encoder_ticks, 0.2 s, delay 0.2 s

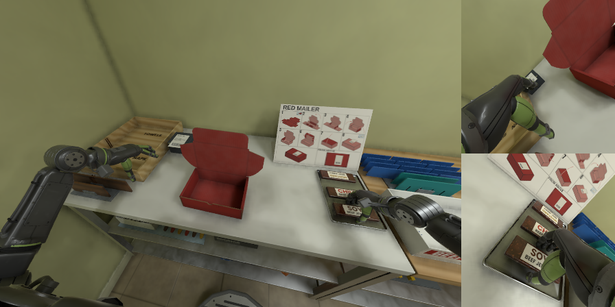R joints 36 72 -52 99 53 -45 34, 493 -401 18, 1 1 -100, 100 -1 1, 65, tips 15 7 124, 21 87 125, 4 87 125, -13 87 121, -28 89 109. L joints -2 53 25 112 70 -70 -13, 449 419 152, 25 -8 -97, -92 29 -26, 96, tips 15 12 123, 21 -104 125, 4 -106 126, -13 -106 121, -28 -103 103. Torso joints 453. Base. Camera 102 17 581, 74 14 -66, 18 -98 0
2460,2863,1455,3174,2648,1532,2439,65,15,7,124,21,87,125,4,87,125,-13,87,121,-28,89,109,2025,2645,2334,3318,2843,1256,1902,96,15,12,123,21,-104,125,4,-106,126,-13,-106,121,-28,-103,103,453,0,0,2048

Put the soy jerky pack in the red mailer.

2457,2858,1450,3168,2650,1533,2435,34,15,17,124,21,74,126,4,75,125,-12,74,122,-28,72,109,2026,2646,2332,3318,2842,1256,1903,96,15,12,124,21,-106,124,4,-106,126,-13,-106,122,-28,-105,103,453,0,0,2048
